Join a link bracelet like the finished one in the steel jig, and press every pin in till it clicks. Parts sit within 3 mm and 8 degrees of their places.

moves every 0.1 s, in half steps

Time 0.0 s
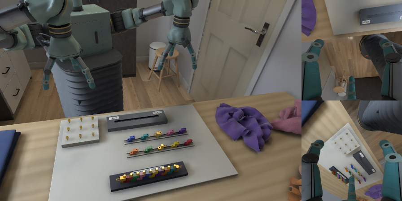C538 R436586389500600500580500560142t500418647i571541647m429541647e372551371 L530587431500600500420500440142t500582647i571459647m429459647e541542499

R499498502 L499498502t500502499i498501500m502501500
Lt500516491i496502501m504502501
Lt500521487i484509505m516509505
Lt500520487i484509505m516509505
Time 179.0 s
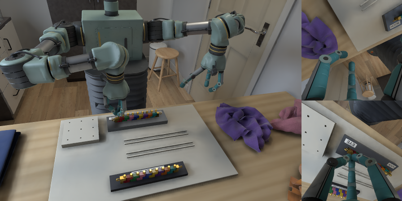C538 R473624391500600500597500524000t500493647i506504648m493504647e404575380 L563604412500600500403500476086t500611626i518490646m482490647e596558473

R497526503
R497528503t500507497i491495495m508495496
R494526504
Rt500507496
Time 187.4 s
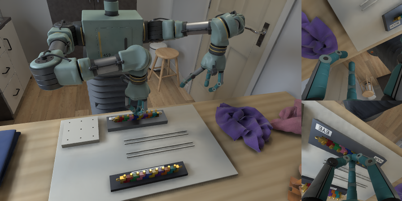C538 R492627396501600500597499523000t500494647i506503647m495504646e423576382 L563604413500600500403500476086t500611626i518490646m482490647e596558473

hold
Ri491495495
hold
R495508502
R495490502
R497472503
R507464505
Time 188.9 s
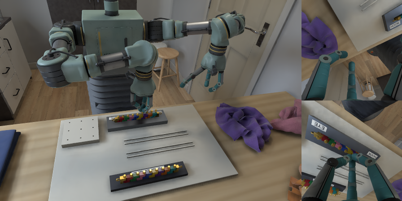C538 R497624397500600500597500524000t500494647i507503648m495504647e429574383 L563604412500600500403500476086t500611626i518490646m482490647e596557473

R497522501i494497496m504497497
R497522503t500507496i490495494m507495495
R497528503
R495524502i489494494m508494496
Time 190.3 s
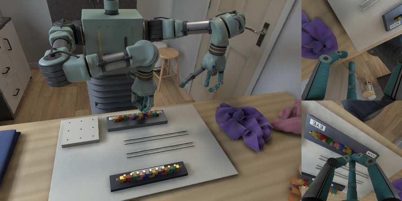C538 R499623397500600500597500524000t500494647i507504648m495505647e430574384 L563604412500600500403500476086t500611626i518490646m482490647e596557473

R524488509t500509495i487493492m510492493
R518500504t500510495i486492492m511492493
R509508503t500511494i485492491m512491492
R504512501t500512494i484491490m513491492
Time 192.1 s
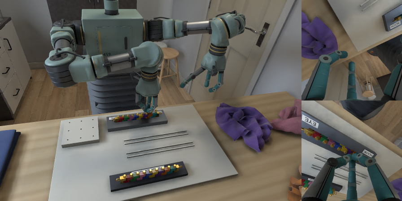C538 R502624398500600500597500524000t500494647i507504648m495505647e433574385 L563604412499600500403500476086t500611626i518490646m482490647e596557473

R525478507t500509495i488493493m510493494
R527488508i487493492m511492493
R519500505t500510495i486492492m512492493
R509508503t500511494i485492490m512491492
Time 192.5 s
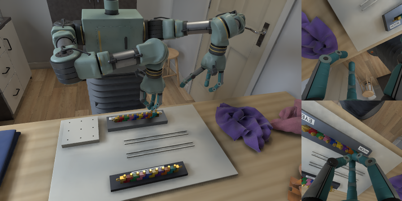C538 R506622399500600500597500524000t500494647i507503648m495505647e437572386 L563604412499600500403500476086t500611626i518490646m482490647e596557473

R502512501t500512494i484491490m513491491
R497514501t500510495i486493492m511492493
R497516501t500504498i493497497m504496498
R497518503m504497498
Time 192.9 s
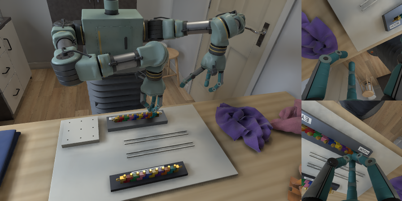C538 R507625399500600500597500524000t500494647i507504648m495505647e438574386 L562604412500600500403500476086t500611626i518490646m482490647e596557473

R497524503t500506496i490495494m507495495
R497526503
R497524503t500507497i490495494m507494496
hold
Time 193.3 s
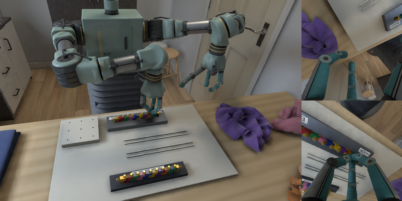C538 R507627399501600500597499524000t500494647i507504648m495504646e438576386 L563604412500600500403500476086t500611626i518490646m482490647e596557473

hold
hold
R497490503
R497470503
R505464504
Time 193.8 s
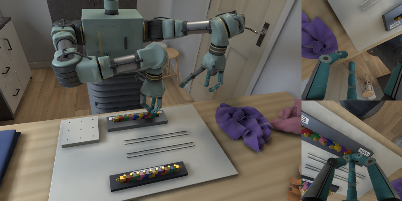C538 R507626399500600500597500524000t500494647i507504648m495504647e438575386 L563604412499600500403500476086t500611626i518490646m482490647e596557473

R515464506t500508496i489494494m508494495
R525476507t500509495i488493493m510493494
R527488508t500510495i487493492m511493493
R519500505t500511494i486492491m512492492
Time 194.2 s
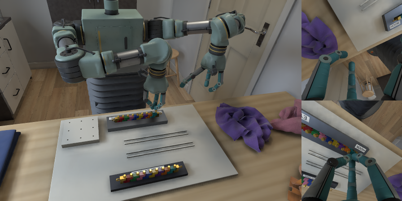C538 R510622400500600500597500524000t500494647i507504648m495504647e441572388 L563604412500600500403500476086t500611626i518490646m482490647e596557473

R509508503i485491490m513491492
R502512501t500512493i484491489m514491491
R499512502t500510495i486492492m511492493
R497516501t500504498i493497497m504497498
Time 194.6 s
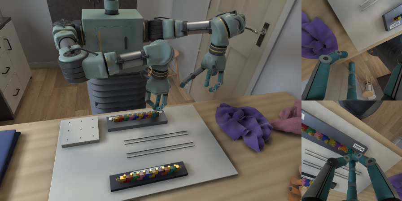C538 R511624400500600500597500524000t500494647i507504648m495504647e442573388 L563604412500600500403500476086t500611626i518490646m482490647e596557473

R497520503
R497524503t500506496i490495494m507495495
R497526503
R497522501t500507497m507494496
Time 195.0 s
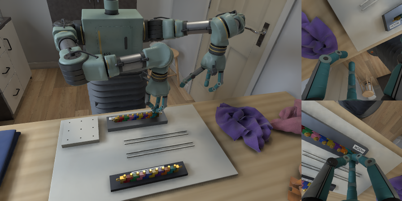C538 R511627400500600500597500524000t500494647i506503647m495505646e442575388 L562604412500600500403500476086t500611626i518490646m482490647e596557473

Ri491495495
hold
hold
R495478502t500505498i493496496m505496497
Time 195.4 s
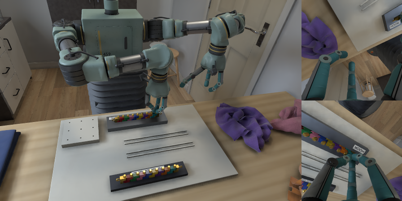C538 R512627400501600500597499524000t500494647i507504648m495504647e442575388 L562604413500600500403500476086t500611626i518490646m482490647e596557473

R491446501t500502499i497499499m502498499
R465418497t500498500i501501500m498501500
R432406494t500490500i508504499m491505500
R398418492t500485499i514508498m485508499
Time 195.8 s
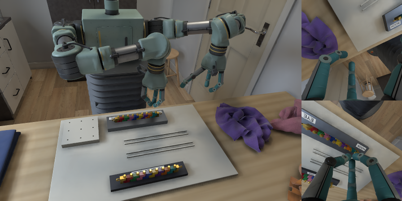C538 R506616399500600500597500524008t500488647i511506647m490507647e439569387 L563604412499600500403499476086t500611626i518490646m482490647e596557473

R376436488t500477499i520511499m479511500
R364454486t500476500i523513500m476513500e380484472
R359464484t500473500i524514500m475514500
R358470485t500473500i524514500m476514500
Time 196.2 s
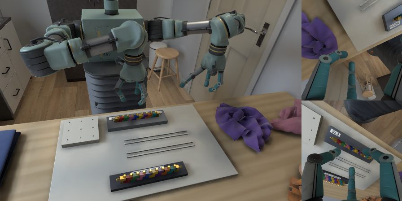C538 R485609397501600500597499524071t500456647i537522647m462522647e420564382 L562604412499600500403500476086t500611626i518490646m482490647e596557473

R356470485t500473500i524514500m476514500
R356470485t500473499i524514499m476514499
R356470485t500477500i522513499m481511500
R360472486t500484499m486508499
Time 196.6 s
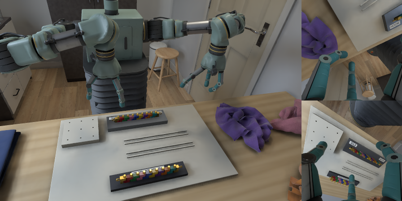C538 R463604394501600500597499524138t500422647i567539647m434538647e398562382 L563604412499600500403499476086t500611626i518490646m482490647e596557473

R368474487t500493500
R388478490t500497500
R414482491
R446488495
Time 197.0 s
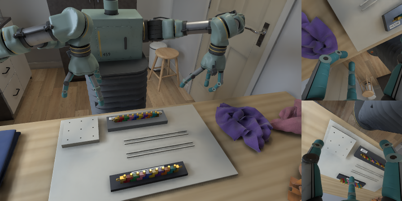C538 R446601392501600500597499524142t500417647i571541646m429541646e380560386 L562604412500600500403500476086t500611626i518490646m482490647e596557473

Rt500501500
R489496500
hold
hold
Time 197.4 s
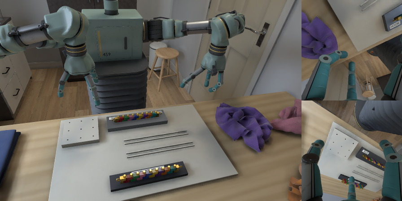C538 R444601392500600500597500524142t500418647i571541646m429541646e376560387 L563604412499600500403500476086t500611626i518490646m482490647e596557473

hold
hold
hold
hold
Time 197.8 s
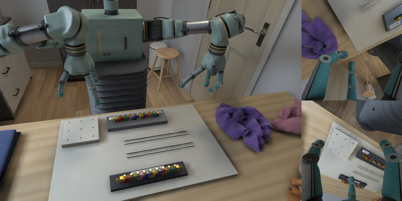C538 R444601392500600500597500524142t500418647i571541646m429541646e376560387 L562604412500600500403500476086t500611626i518490646m482490647e596557473

hold
hold
hold
hold
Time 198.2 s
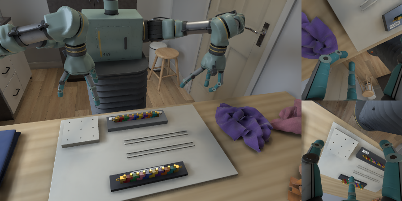C538 R444601392500600500597500524142t500418647i571541646m429541646e376560387 L562604412500600500403500476086t500611626i518490646m482490647e596557473

done
